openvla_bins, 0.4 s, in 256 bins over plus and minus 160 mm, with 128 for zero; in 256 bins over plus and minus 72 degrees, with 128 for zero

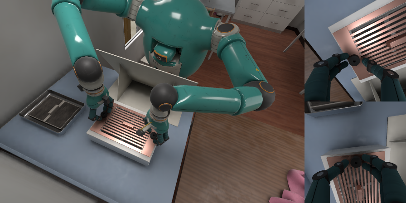R -204 49 583, -10 59 80, 44 -70 57, 31, tips 0 -24 145, 12 24 147, -12 24 147. L 5 128 550, -11 60 79, -63 -66 41, 32, tips 0 25 145, 12 -24 147, -12 -25 147. Base. Camera 606, 10 -61 -79

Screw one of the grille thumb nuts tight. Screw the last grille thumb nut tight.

130 128 128 137 78 60 64 128 128 128 128 128 128 128 128 128 127 129 127 137 76 59 65 128 128 128 128 128 128 128 128 128 128 128 128
